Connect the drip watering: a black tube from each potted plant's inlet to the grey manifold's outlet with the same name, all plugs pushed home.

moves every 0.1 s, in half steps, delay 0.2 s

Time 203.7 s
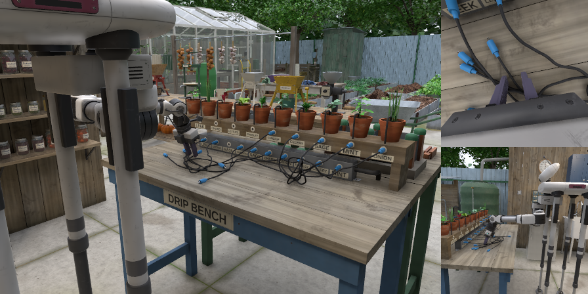C515 R472604607522594526576500435031e385540541

R479446539510444494500e506466502
R475468549512434494500e512474508
R472490551514428496500e520484515
R469506549514430498500e527496521
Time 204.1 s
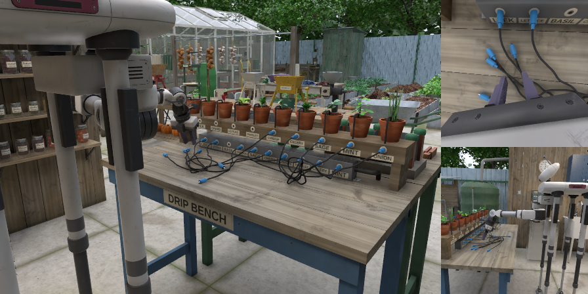C515 R468591614515592537593500463031e385532541

R473516543512436500500e531506525
R479520531510454500500e527508521
R489518518506472500500
R494510508502486500500
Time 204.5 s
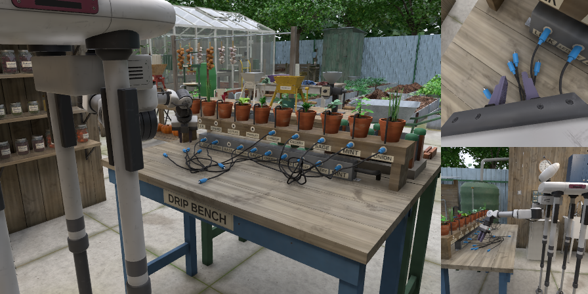C515 R463593624495588548599500511031e391531545

R498504502
hold
hold
hold
R493506522500496500489
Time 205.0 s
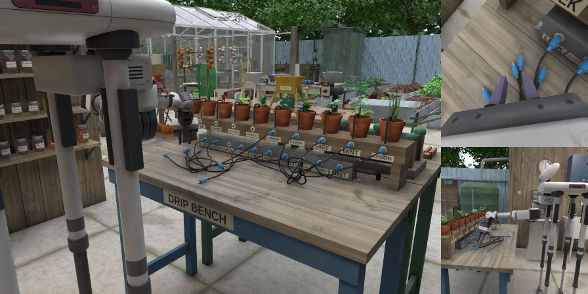C515 R461595626490587549598500520031e393532547

R485514544500492500500
R482520559500490500500
R482520563500490500500e529514519
R484524555502492500500e527514517
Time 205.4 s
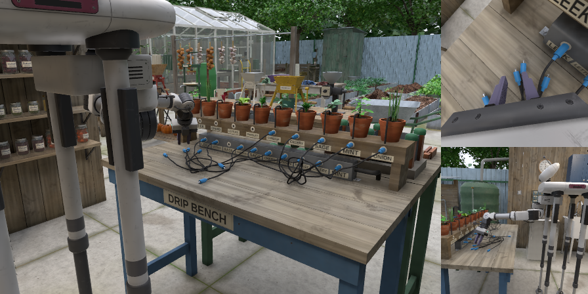C515 R459597632488587548597500524029e395534548

R489528538502494500500e518516515
R495532518e512516508
R500530504
R504520488
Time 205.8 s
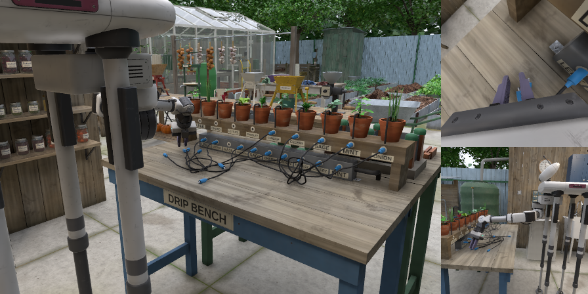C515 R456603642485587548596500529020e400538552

R507508478
R507502474
R507500474
R507500474
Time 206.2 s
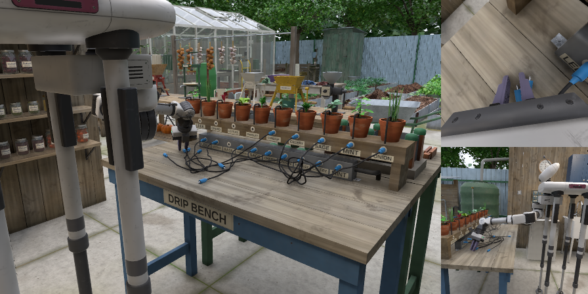C515 R457606639486587548596500529020e400540551

R509500474
R509500472
R509500474
R506502484
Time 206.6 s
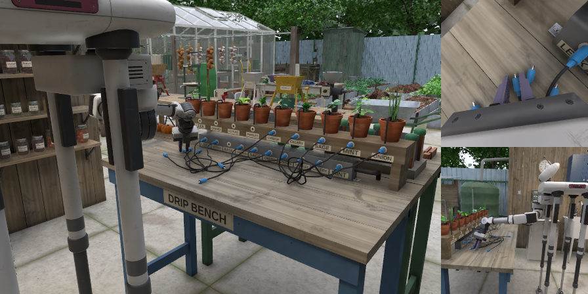C515 R459606633485586548596500529020e398539550

R502502494
Re504494502
R500500500500500500480
hold
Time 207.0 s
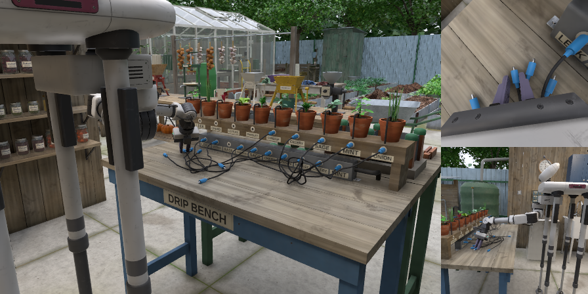C515 R460607630485587548596500529020e397540549

hold
hold
hold
hold
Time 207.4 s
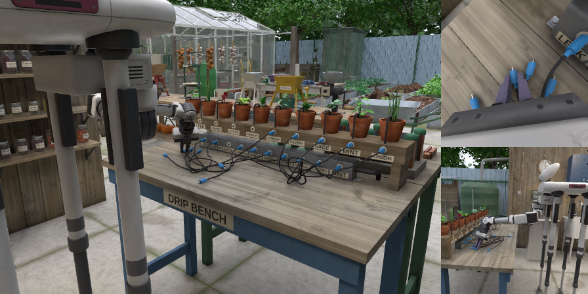C515 R460607630485587548596500529014e397539549

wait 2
R500492500
R502482498
R508462494500506500500e496474496
R518448489500516500500e494466494
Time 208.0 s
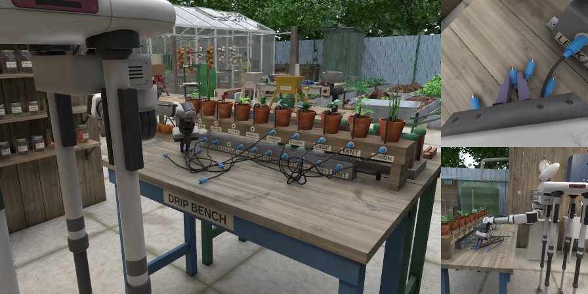C515 R460605630486586548596500529013e397539549

R539440479500532500500e492466492
R559444466498546500500e490470490
R577462456498560502500e488486490
R587480449500570502500e492498494
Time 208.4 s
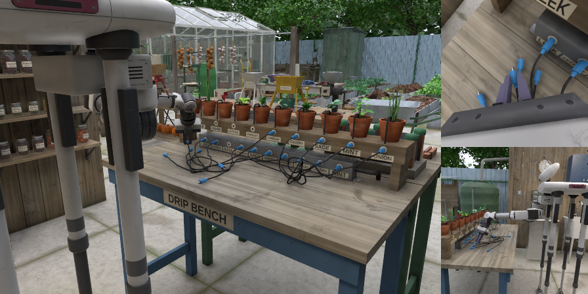C515 R466594627494586550599500513013e395533548

R592494445500572500500e494502496
R592504445500572498500e502508502
R587512457500564500500
R575518474498550500500
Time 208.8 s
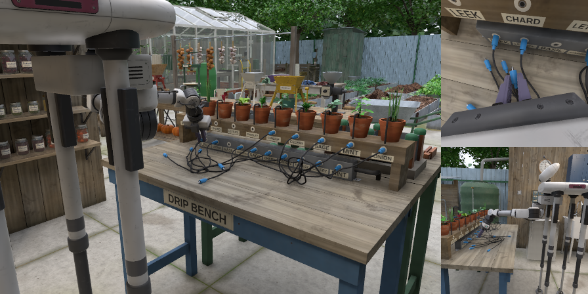C515 R485591616518587547593500463013e394531547

R558524496498532500500
R542526513500518500500
R527520517
R516512516
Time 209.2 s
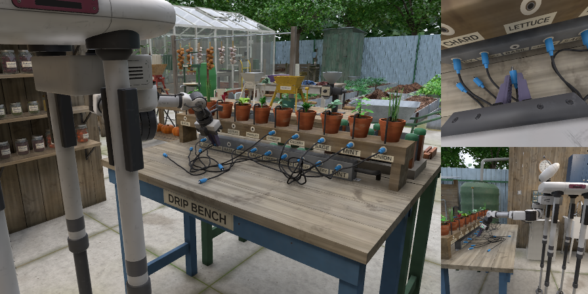C515 R499595612532587538576500435013e398535550

hold
R502502502
hold
hold
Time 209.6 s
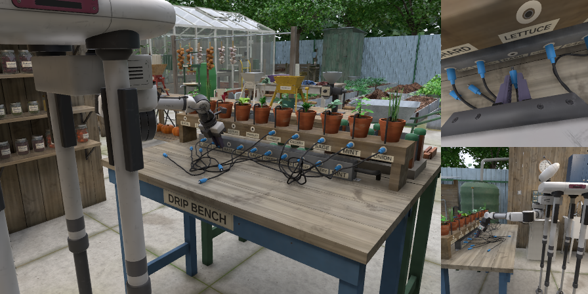C515 R503597614533587537575500433013e402538553

hold
R508500506502500498500
R518500511504500496500
R522500515504500496500e518502509
R520500515e516498512
R518498515e516498512
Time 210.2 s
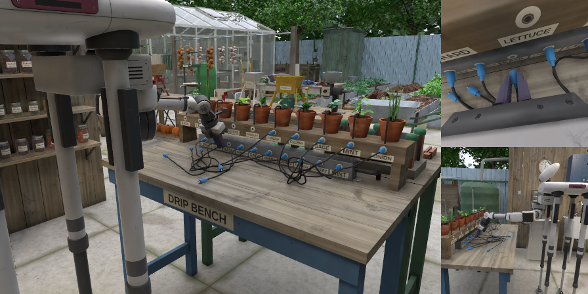C515 R504597615534586538575500433013e403539553

R514500516
R512498516
R510500514
R508500514
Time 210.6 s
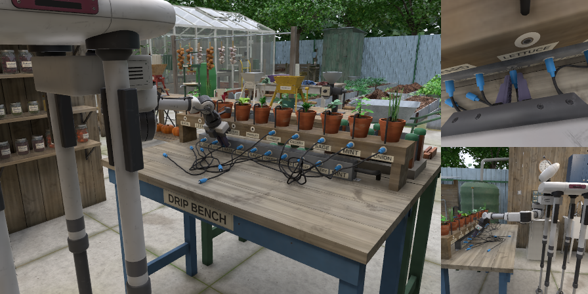C515 R508597618535585539575500433013e407539555

hold
hold
R513500518
R517500522
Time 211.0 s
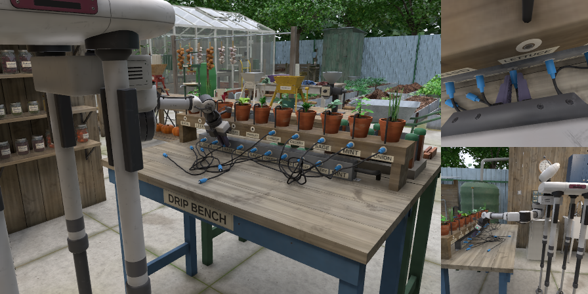C515 R509597619534586538574500433013e408539556

R521500527
R525502531
hold
hold
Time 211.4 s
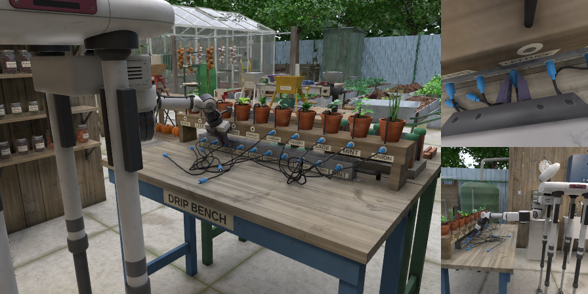C515 R509597619533587537574500433013e410539556

hold
R517500522
R508500512
R498500502
R498500498508500494500e480500495
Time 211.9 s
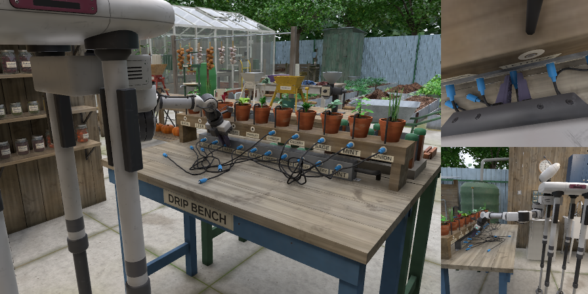C515 R510597620533587536575500433013e411539557

hold
hold
hold
R498500500500500500518
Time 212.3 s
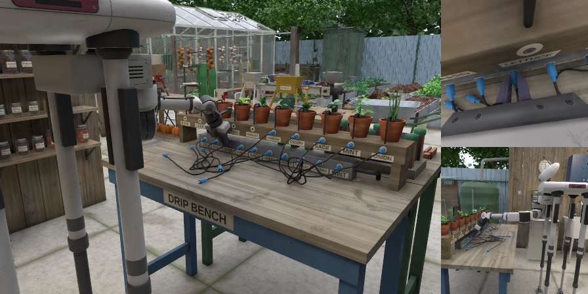C515 R510597620535585539575500433013e409539556

hold
hold
hold
hold
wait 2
